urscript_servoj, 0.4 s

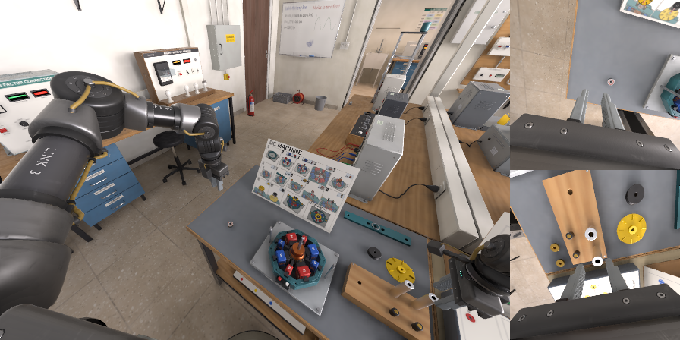R joints 110 72 -124 131 -75 -4 -99, 350 -435 158, 0 0 -100, 91 -41 0, 38. L joints 109 26 -125 89 -64 17 -53, 580 259 197, 0 0 -100, -41 -91 0, 24. Torso joints 786. Base. Camera 132 15 692, 75 15 -64, 19 -98 0
servoj([1.9281, 1.2519, -2.1562, 2.2841, -1.3105, -0.0746, -1.7339]) # right
rq_move(167) # right
servoj([1.8958, 0.4547, -2.1781, 1.5467, -1.1185, 0.3016, -0.9239]) # left
rq_move(198) # left
set_torso([0.786])
set_base([0.000, 0.000, 0.0000])

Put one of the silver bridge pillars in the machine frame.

servoj([1.9080, 1.2565, -2.1614, 2.2714, -1.2987, -0.0951, -1.7513]) # right
servoj([1.8962, 0.4544, -2.1780, 1.5476, -1.1190, 0.3011, -0.9229]) # left
set_base([0.000, 0.000, 0.0002])
